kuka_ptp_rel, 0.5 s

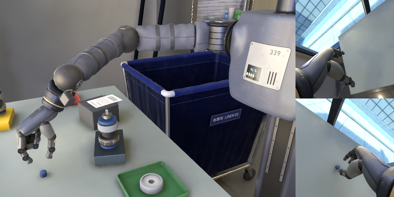R joints 89 34 -99 71 65 -53 57, 719 -204 62, 1 9 -100, 99 -12 0, 19, tips 15 23 124, 15 71 126, 7 43 74, -10 40 66, -22 39 59. L joints 41 63 -5 122 67 -103 31, 466 362 229, 0 0 -100, -100 0 0, 96, tips 15 12 123, 21 -106 124, 4 -106 125, -13 -107 122, -28 -104 102. Torso joints 633. Base. Camera 764 430 465, -48 -79 -39, -85 52 -1

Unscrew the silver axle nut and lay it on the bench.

R: PTP_REL {A1 1.03, A2 -1.91, A3 -1.43, A4 -0.51, A5 -1.77, A6 -2.93, A7 0.36}
R: GRIP(18.3)
L: PTP_REL {A1 -0.10, A2 0.01, A3 0.03, A4 0.03, A5 -0.03, A6 0.06, A7 0.01}
